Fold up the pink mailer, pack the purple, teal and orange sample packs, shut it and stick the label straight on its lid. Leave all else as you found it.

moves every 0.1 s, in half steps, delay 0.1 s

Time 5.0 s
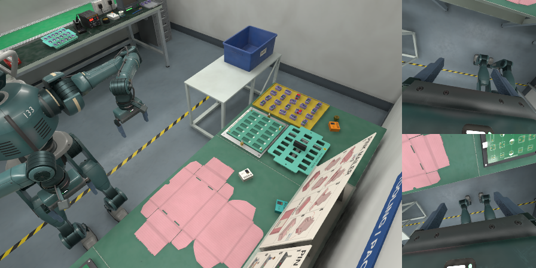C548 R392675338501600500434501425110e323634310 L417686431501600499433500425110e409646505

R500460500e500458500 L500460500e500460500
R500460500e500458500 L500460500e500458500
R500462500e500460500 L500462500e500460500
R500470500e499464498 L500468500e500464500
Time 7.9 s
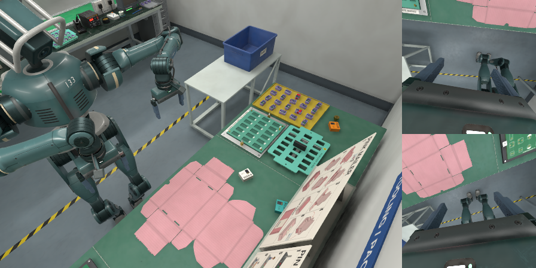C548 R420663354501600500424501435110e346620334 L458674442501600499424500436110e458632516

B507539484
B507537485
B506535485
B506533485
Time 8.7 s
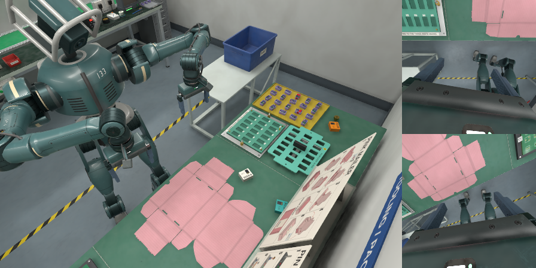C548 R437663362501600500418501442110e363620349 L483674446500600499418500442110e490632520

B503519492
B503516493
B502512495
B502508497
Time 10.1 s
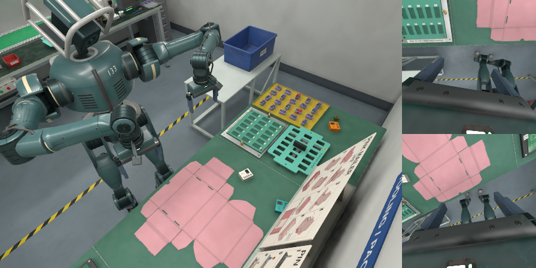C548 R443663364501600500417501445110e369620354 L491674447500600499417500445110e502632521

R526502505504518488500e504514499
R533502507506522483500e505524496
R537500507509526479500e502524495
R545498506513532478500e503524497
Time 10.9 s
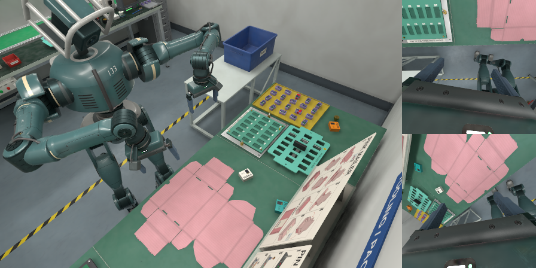C548 R460662367531594510406533487110e371631353 L491674447500600499417500445110e502631521

R566480500536554467500e504544499
R568474497545558466500e502550499 Le500502500
R570470498555558464500e498552501
R573462506570556460500e499558503
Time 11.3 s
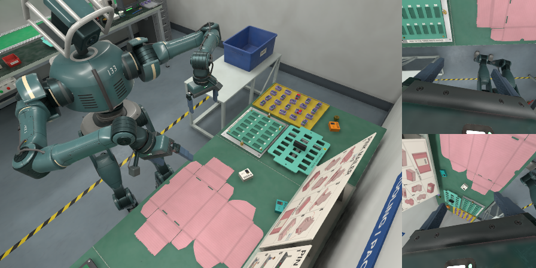C548 R473658367554582517417549528110e371638353 L491674447500600499417500445110e502631521

R571458517585550458500e500560504
R564454531594540461500e498560507
R555452537598528464500e497554510
R546450529600522465500e500550511
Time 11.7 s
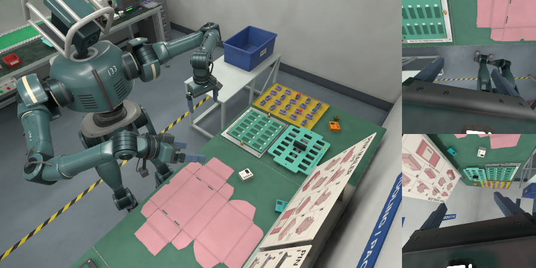C548 R487650370582548532449533579110e371649354 L491674447500600499417500445110e502632521

R539450511604524468500e498548511
R531458486606528474500e497550514
R523470461607530478500e498550516
R518488437609532481500e498548516
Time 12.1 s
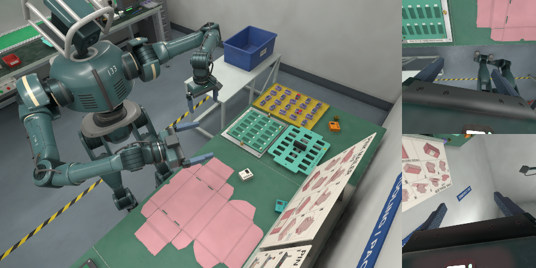C548 R495640373594503535467475591110e371659356 L491674447500600499417500445110e502631521

R513514418610536485500e496546517
R505540403608540490500
R496566396607544493500
R485588396606546495500
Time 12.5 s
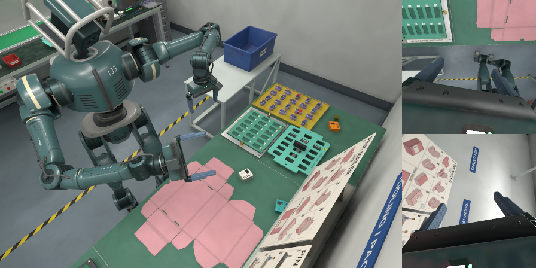C548 R498642356597478501481417553110e370668359 L491674447500600499417500445110e502632521

R475606398603546499500
R463612400599548500500e496528517
R450614406599552500500e497522514
R438610412595554497500e498518511
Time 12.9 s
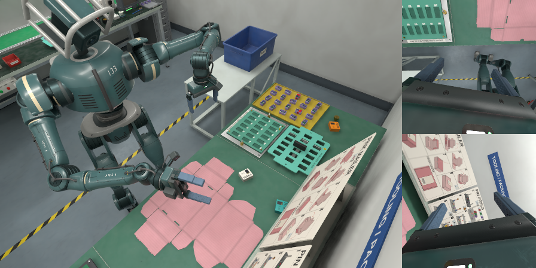C548 R494663335590494457486402486110e370677364 L491674447500600499417500445110e502631521

R430606424591554497500e497516510
R426598437587554496500e498512507
R424590452585552497500e498510507
R426584471578548497500e498508505
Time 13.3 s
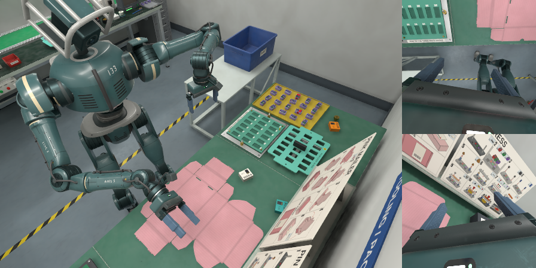C548 R480685319568531434469431435110e369680366 L491674447500600499417500445110e502631521

R432576490570542498500e497506503
R439566502562538499500e497506503
R447556512556534502500e499506503
R456548519550528502500e501504502
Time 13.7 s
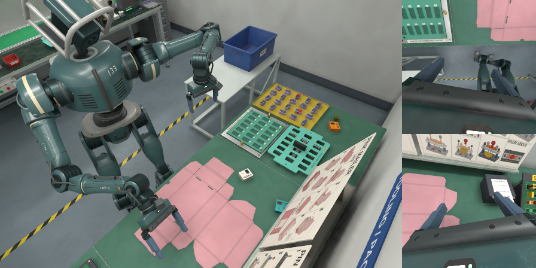C548 R466701315548565441445470422110e368682367 L491674447500600499417500445110e502631521

R463538521542522503500
R469530520536518503500
R477522518527514502500
R484514515520510503500
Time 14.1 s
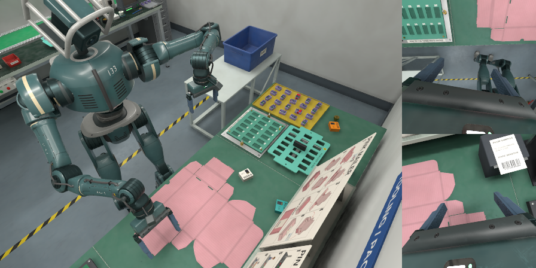C548 R457710319538582458432494427110e368683367 L491674447500600499417500445110e502631521

R488508509511506502500
R495504504
R498502501
hold
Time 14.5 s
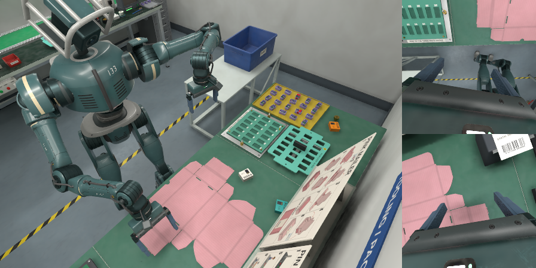C548 R455712321535587464429500430110e368684368 L491674447500600499417500445110e502631521

hold
R500500500500500500460 L517526466497494497460
R500500500502500499460 L533552429494488496460e520474447
R501500497503500501460 L541564413493486494460e524472429
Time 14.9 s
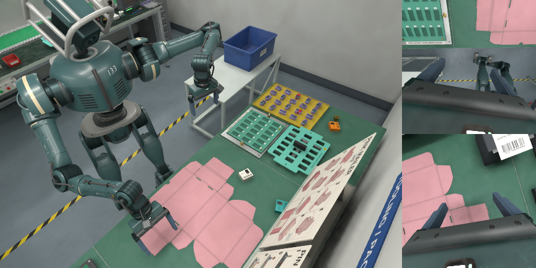C548 R455712322535586464429500430100e368684368 L494677443502600498418500442100e502630519

R501500497501500502460 L541564411493486494460e523478427
R500498500500500500460 L541562413493484492460e519478422
R500500500499500498460 L541564411493484492460
R500502500500500500460 L542564411491484493460
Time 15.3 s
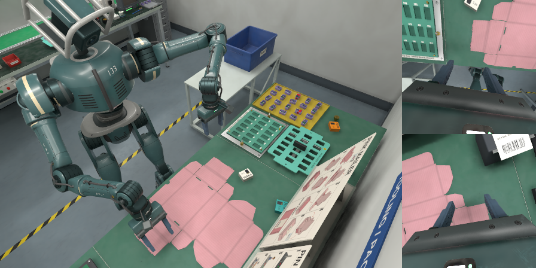C548 R455712321535587465429500430064e368683368 L502691425506600495425501434064e507625504

R500500500500500500460 L543564412491484493460
R501500502500500500460 L544562414491484493460
R500500500500500500460 L543562412491486493460e499512410
R500500500500500500467 L545562412491486493467e494516408
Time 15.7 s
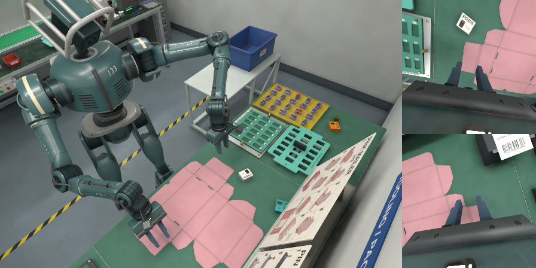C548 R455712321535587465429500430028e368684368 L511704407512599490433501426028e509625485

L542558419493486492500
L527538447493490494500
L511514479497496497500
hold
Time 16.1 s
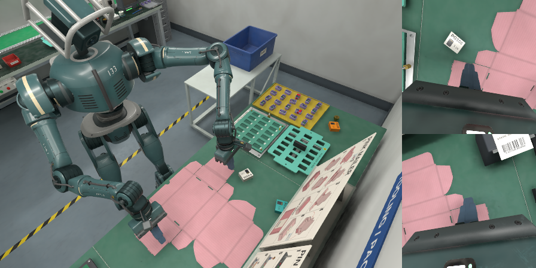C548 R455712321535587465428500430000e368684368 L518713393516598488439500421000e508629469

L500500500
hold
Le504518509
Le507536517
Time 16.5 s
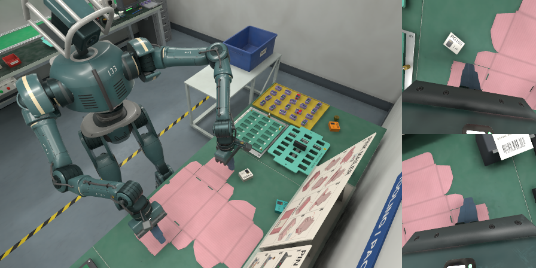C548 R455712321535587465429500430000e368684368 L518713393517598487439500421000e508629469

R500500500 L500500500e507550519
Re498500501 Le505550518
Le502546516
Le500548511
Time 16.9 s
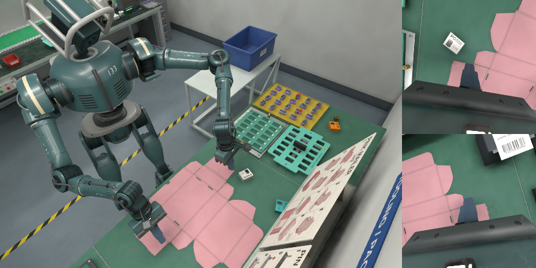C548 R455712321535587465429500430000e368684368 L518713393517598487439500421000e509638472

Le498550511
Le497546508
Le495546508
L499500498e493546503
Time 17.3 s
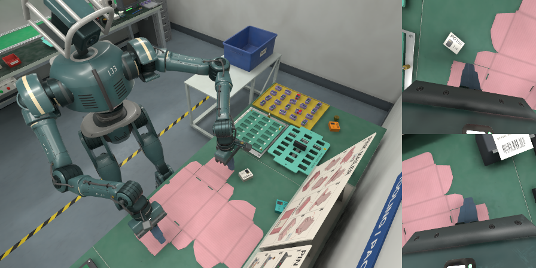C548 R455712321535587465429500430000e368684368 L519713393517598488439500420000e509648474

Le491548504
Le488550502
Le487548499
Le485546499
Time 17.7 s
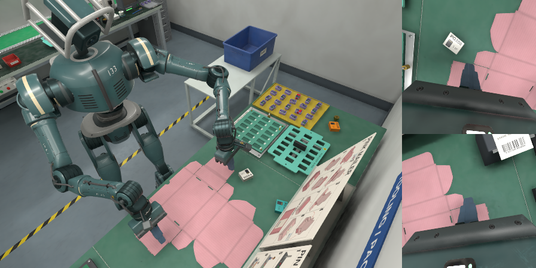C548 R455712321535587465429500430000e368684368 L519713393517598487439500421000e507658475

L497500499e482548498
L497500499e479550495
Le477550492
Le475550490
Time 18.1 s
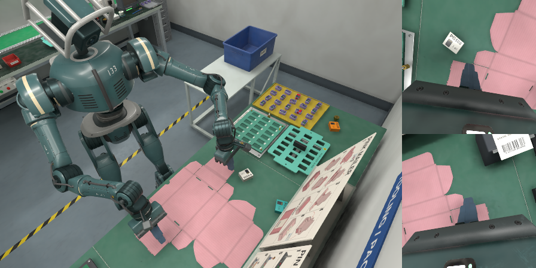C548 R455712321535587465429500430000e368684368 L518713393517598487439500420000e503668475

Le474546489
hold
hold
hold
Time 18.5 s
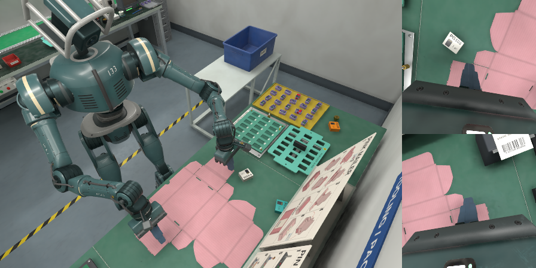C548 R455712321535587465429500430000e368684368 L518713393517598488439500420000e499676473

R502528499497500499500 L504528499
R504556500497500497500 L505556496
R505572502497498497500 L505572496
R506564500496498495500 L504566494498502501500
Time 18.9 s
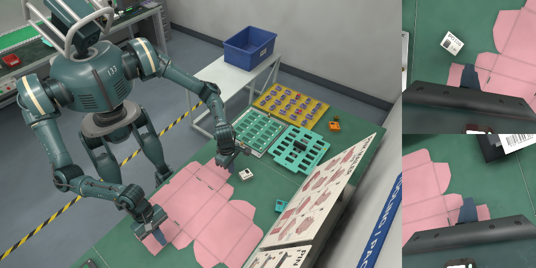C548 R455719321536586463429500430000e367686369 L519721393517598488440500420000e498678473

R503558501497500497500 L503558497
R503550501497500497500 L504550499
R502538499 L502538499
R500528500e498502501 L500528500
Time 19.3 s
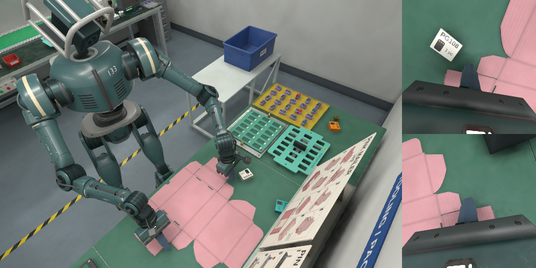C548 R456731321538584461429500430000e366690373 L520733392516598487439500421000e495682473

R498514501 L500516500
hold
hold
R502502499
hold
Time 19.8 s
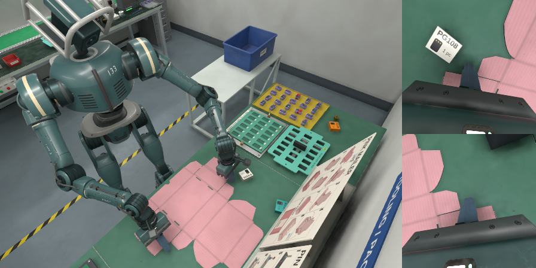C548 R456734321538584461429500430000e366690373 L520735392516598487439500421000e494683473

hold
hold
R501502502501500502500 L500502500
R499504503503500503500
R499504503503500503500 L498504501500498500500
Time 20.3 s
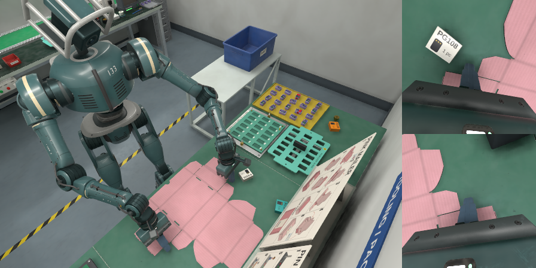C548 R456734322538584462429500430000e366690373 L520735392516598487439500421000e494683473

R500504500503500503500
R501506502503500503500
R499506503503500503500 L496506500
R499508509503500503500 L489506500
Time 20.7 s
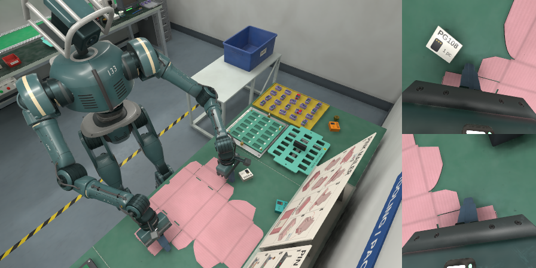C548 R456735322536586464429500430000e367689373 L520735392517598487440500420000e494683473

R496508519504500505500 L481506501
R489508526511500511500 L471506509
R477508530520500518500 L465506520
R464510535526502522500 L458506531
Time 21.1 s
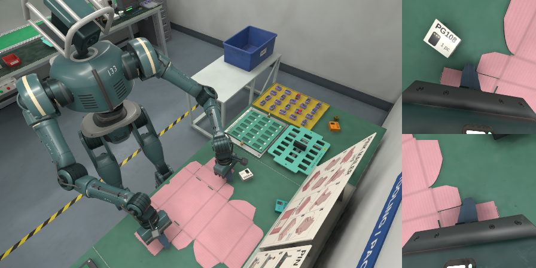C548 R455735325532589468429500429000e368689373 L517735393517598487440500420000e494684474

R457510538524502523500 L455506539
R454510542521500522500 L452506542
R452508542518500519500 L452506542
R453508544513500512500 L452504542
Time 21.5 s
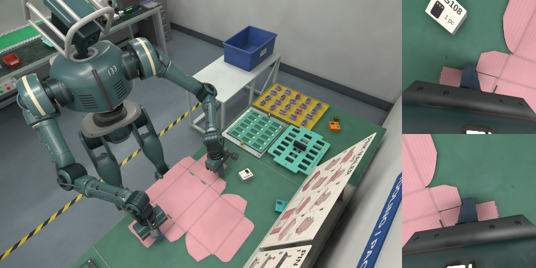C548 R447735332518597481429500430000e368688372 L508735400518597486440500420000e494685482

R452506542 L453504544
R452506542 L452502542
R455506539 L455502539
R470506527 L471502524
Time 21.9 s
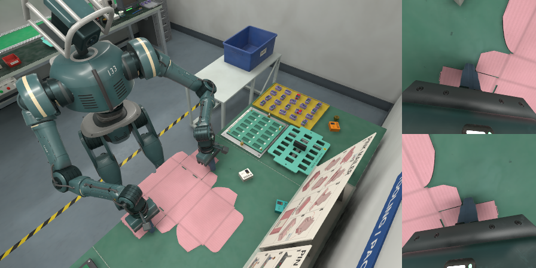C548 R438735340516598485429500430000e360694374 L499735409517598487440500420000e493686490

L489502511
hold
hold
R502482495 L507476497
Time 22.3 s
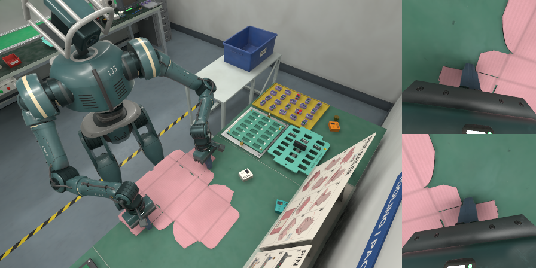C548 R435735342515598485429500430000e356696375 L496735411517598487440500420000e493686493

R504460488 L515456494
R506462489e504474473 L513462495
Re491470467 L506486498
R499498498e484470465
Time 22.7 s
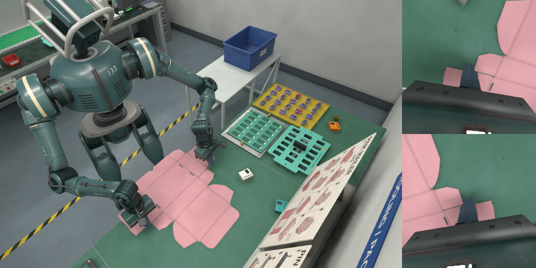C548 R436730341515598485429500430000e358693372 L498729410517598487439500420000e494684492

R499500498e485470467
R489500521499496498500e470486477 L479498495504500505540
R467496560495488493500e441512497 L441494486511502513540
R452496592492482490500e422530513 L411490476515504518540
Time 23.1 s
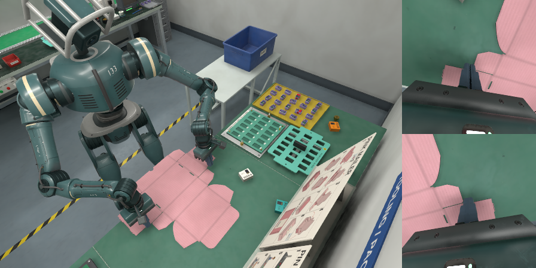C548 R434730344516598485430500428000e354688365 L495729410514598489439500420005e494684491

R447494600491482488500 L404488475516506519540
R449494599491482488500 L405490477517506521540e492502430
R449494599491482488500 L405490477517504521540e505482429
R447494602492480490500 L414494471515504518540e507474429
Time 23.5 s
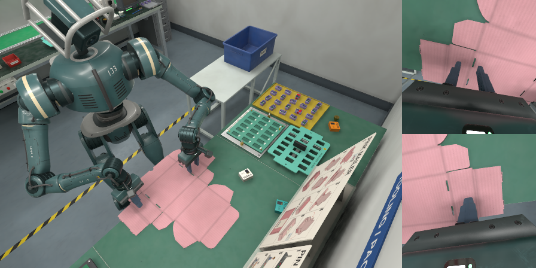C548 R423728364526595481440500420000e337694369 L475727404499600501436500423041e491688477

R447492602492480490500 L428504464512502515540e499476432
R457500598493482488500 L438512457509500512540e488484436
R470512595492488484500e452526549 L444514455507500508540e474498439
R482522591492490484500 L444514455507500508537
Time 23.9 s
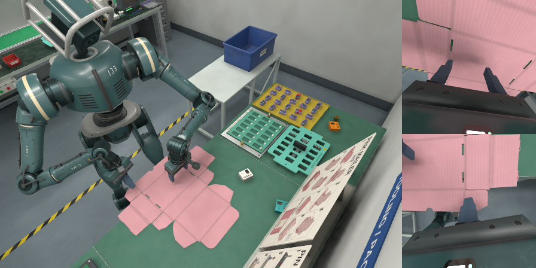C548 R413727385537590479451500413000e324697374 L460728396490599509435500424077e491683463

R489526588491492482500 L446516455505500509500
R498530572491494482500 L454518460505500507500
R508538548492498484500 L470522473
R518544530492500486500 L486526486501500502500
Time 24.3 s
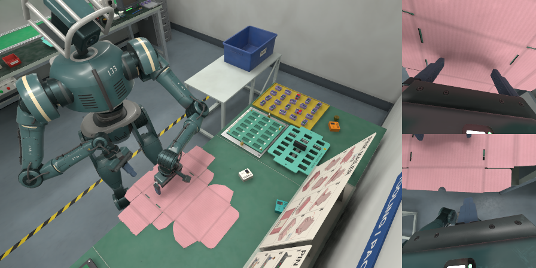C548 R411733401549583475455500411000e317702385 L450731387485598514435501424110e484685451

R522546524492500486500 L494530496
R525534514494498490500 L500524500
R529514497498498494500
R534496487 L501514502
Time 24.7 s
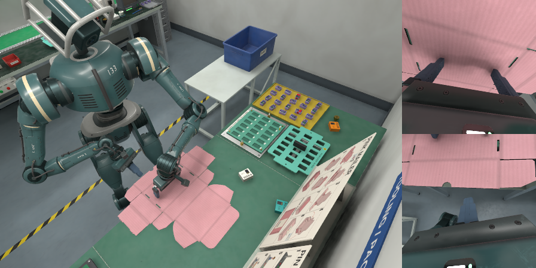C548 R417741405556577472456499410000e317705391 L449735386484598513435500424109e481686450

R533488485
R525480488
R518472491e523500487
R517462489e524498484
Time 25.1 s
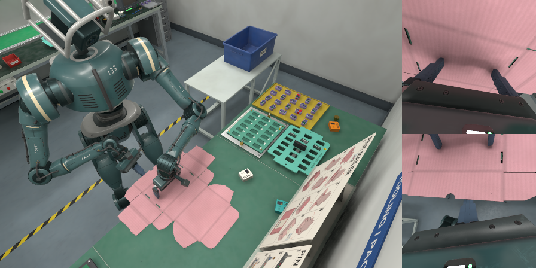C548 R421738403556578472456500410000e321706390 L449735386484598513435500424109e481686450

R519458484
R524458478
R527462475
R531470471
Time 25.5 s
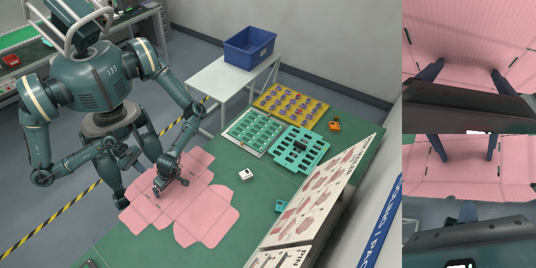C548 R424731401556578472456500410000e325706387 L449735386484598513435500424109e481686450

R534478467
R536488465
R537498462
R537506464
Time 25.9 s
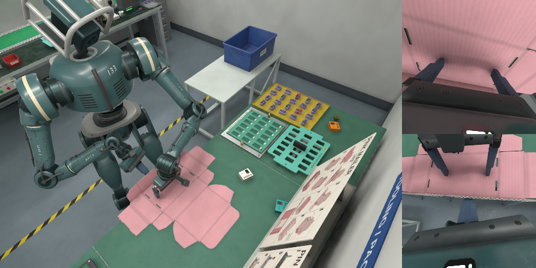C548 R431727396556578473456500410000e331705385 L449735386484598513435500424109e481686450

R534516467
R526516473
R513510484
R505504492
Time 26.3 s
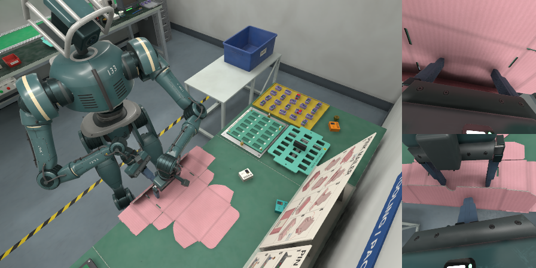C548 R436729391556578473456500410000e335705383 L449735386484598513435500424109e481686450

hold
hold
hold
R494486502
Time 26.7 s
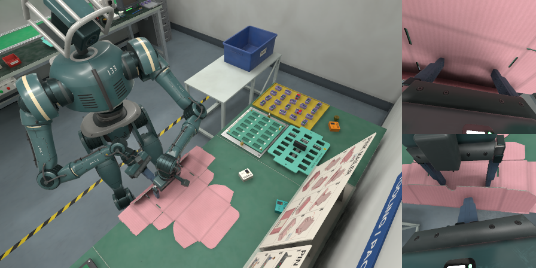C548 R436730391556578472456500410000e335705383 L449735386484598513435500424109e481686450

R485472510e498496494 L501510504
R479464517e496496495 L516492502499500498500
R481462516e499498498 L536470503497500497460
R492458514e513500499 L551454510487502499460
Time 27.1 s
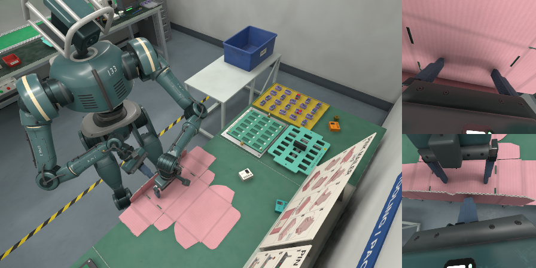C548 R433724393557578472456500410000e335704383 L451733386485598513435500424110e482686450

R508460505501502502500e531498497 L558452522477502502460
R525480497504510509500 L569458540468504506461
R534502493509518518500 L577458549460504507500
R536514494513522523500 L579460553458506508500
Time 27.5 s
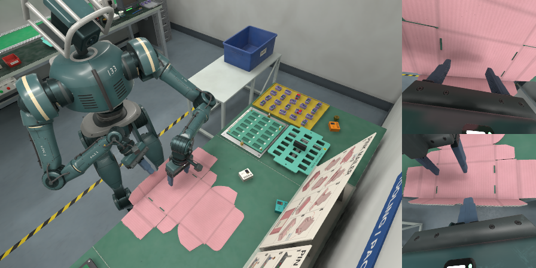C548 R435718394552581471452500412000e341704383 L464724392483598494434485427077e492683463

R536516494516522524500 L580458552456506508500
R528528500518518523500 L579458549458506512500
R520542507518516523500 L581456542456506515500
R512552515518516523500 L584454528453508518500
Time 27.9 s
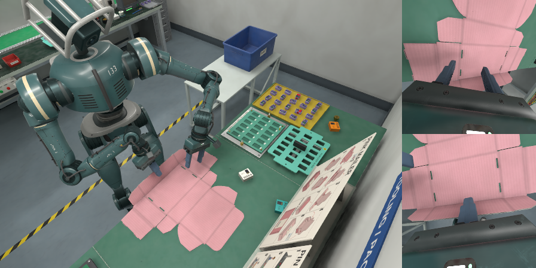C548 R443724394530592476439500421000e359704389 L483713404474589461433455441060e500673500

R507554517517514521500 L587450513451510523500
R498548516513508516500 L588448505450512526500
R490538513507502508500 L588450500448512527500
R488526509496500495500 L581464492447510525500
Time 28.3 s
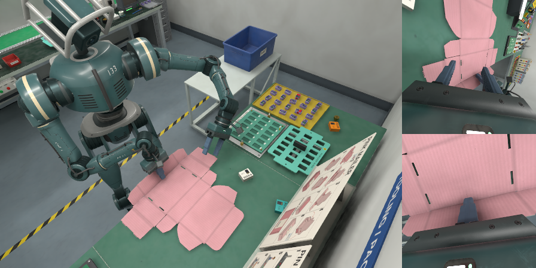C548 R443733397518597483434499425000e363704393 L499704406459568439438430464060e500667511

R493518505485500484500 L574482480446510521500
R497514503481498478500 L563502465444508517500
R498512501478498476500 L552516458448506516500
R498510501478500476500e459508494 L529514469468502510500
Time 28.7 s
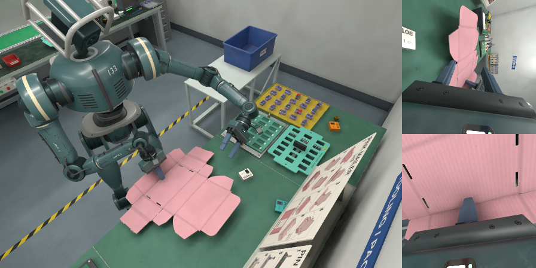C548 R442736398529592474434500425000e357707394 L514701402447533422449414498060e496678505

R499508503480500476500 L509506486486500503500
R499504503488500485500
hold
hold
